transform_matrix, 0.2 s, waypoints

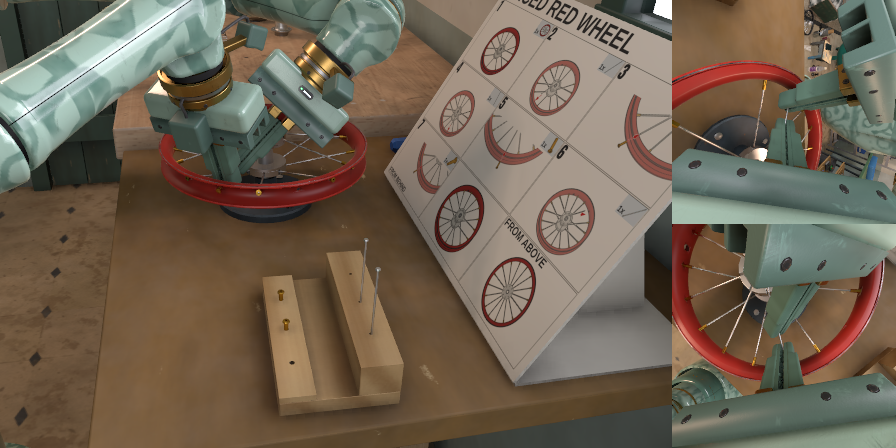R 537 132 75, 4 34 -94, 99 -11 0, 3. L 541 169 81, -58 -39 -71, -75 -6 65, 0. Base. Camera 805 -490 406, -19 84 -50, 97 24 3
right matrix: 0.108 0.993 0.037 0.537 0.933 -0.115 0.341 0.132 0.343 -0.003 -0.939 0.075; gripper: 0.003
left matrix: 0.300 -0.755 -0.583 0.541 -0.918 -0.062 -0.391 0.169 0.259 0.653 -0.712 0.081; gripper: 0.000
base: 0.000 0.000 0.000

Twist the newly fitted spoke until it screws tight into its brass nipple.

right matrix: 0.108 0.993 0.039 0.537 0.933 -0.115 0.342 0.131 0.344 0.000 -0.939 0.075; gripper: 0.000
left matrix: 0.213 -0.863 -0.458 0.541 -0.920 -0.019 -0.392 0.168 0.330 0.504 -0.798 0.080
